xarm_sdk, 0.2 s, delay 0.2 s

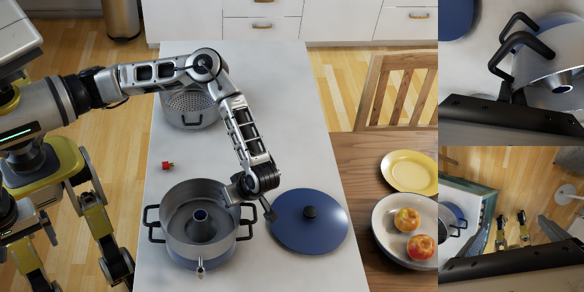R 396 -73 296, 0 0 -100, 0 -100 0, 110. L 391 417 113, -47 -7 -88, -4 -99 10, 5. Base. Camera 976 14 1083, -58 36 -73, 53 85 0
right.set_servo_cartesian([396.5, -72.9, 296.3, -179.9, -0.1, -0.1])
right.set_gripper_position(850)
left.set_servo_cartesian([390.5, 416.7, 113.0, 173.3, 27.5, -5.7])
left.set_gripper_position(41)
base.move(0.0, 0.0, 0.0)

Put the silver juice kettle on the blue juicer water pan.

right.set_servo_cartesian([396.7, -72.6, 296.3, -179.9, 0.0, -0.1])
left.set_servo_cartesian([389.1, 416.4, 111.0, 173.1, 27.0, -5.8])
left.set_gripper_position(265)
